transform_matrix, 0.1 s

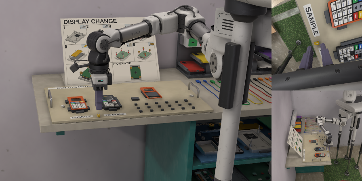R 633 194 55, 0 0 -100, 84 -54 0, 21. Base. Camera -525 1120 633, 68 -65 -33, -68 -73 3
matrix: 0.538 0.843 0.001 0.633 0.843 -0.538 -0.003 0.194 -0.002 0.002 -1.000 0.055; gripper: 0.021
base: 0.000 0.000 0.000

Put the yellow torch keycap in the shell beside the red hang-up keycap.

matrix: 0.543 0.840 0.000 0.633 0.840 -0.543 -0.002 0.194 -0.001 0.001 -1.000 0.052
